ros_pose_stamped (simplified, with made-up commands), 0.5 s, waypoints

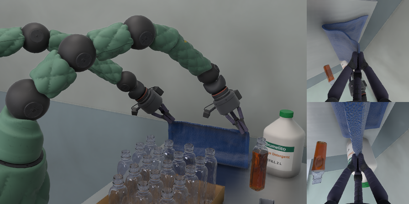R 517 -740 140, 8 -56 -83, 93 34 -13, 4. L 555 -458 135, 46 -58 -67, 87 45 20, 4. Camera -854 -816 621, 92 28 -28, 30 -95 2
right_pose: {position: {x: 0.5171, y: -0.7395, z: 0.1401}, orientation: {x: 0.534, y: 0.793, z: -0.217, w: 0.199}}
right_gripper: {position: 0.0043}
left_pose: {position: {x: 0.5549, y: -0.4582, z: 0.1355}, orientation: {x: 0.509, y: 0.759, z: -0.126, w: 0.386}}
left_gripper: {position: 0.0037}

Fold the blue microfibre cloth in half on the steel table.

right_pose: {position: {x: 0.5105, y: -0.7458, z: 0.1381}, orientation: {x: 0.535, y: 0.794, z: -0.215, w: 0.191}}
right_gripper: {position: 0.0004}
left_pose: {position: {x: 0.5625, y: -0.4663, z: 0.1355}, orientation: {x: 0.496, y: 0.740, z: -0.141, w: 0.432}}
left_gripper: {position: 0.0001}
